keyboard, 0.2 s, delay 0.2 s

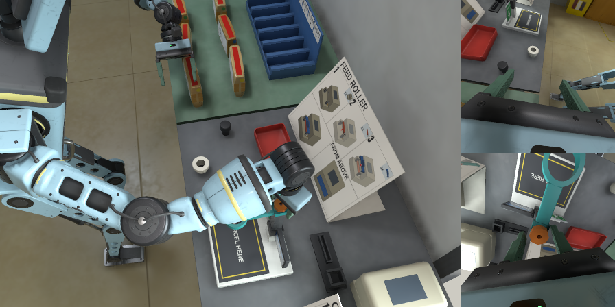R 116 873 386, 0 100 1, -66 -1 75, 51. L -180 925 854, 15 58 -80, -99 1 -17, 93. Base. Camera 1875, -1 85 52, 100 1 0

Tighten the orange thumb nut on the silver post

R> q7 x1
